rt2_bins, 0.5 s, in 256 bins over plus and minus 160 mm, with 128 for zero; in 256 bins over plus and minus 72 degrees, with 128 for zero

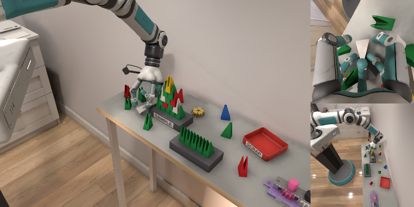R 482 347 40, -27 -45 -85, 86 28 -42, 47, tips 0 -53 147, 49 -16 147, 13 17 147, 12 -17 93, -21 -6 147. Base. Camera 352 -503 652, 16 80 -58, 98 -20 -2

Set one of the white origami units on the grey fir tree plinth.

0 128 128 128 128 128 128 185 128 128 128 128 128 128 125 124 128 128 128 128 131 129 128 128 128 128
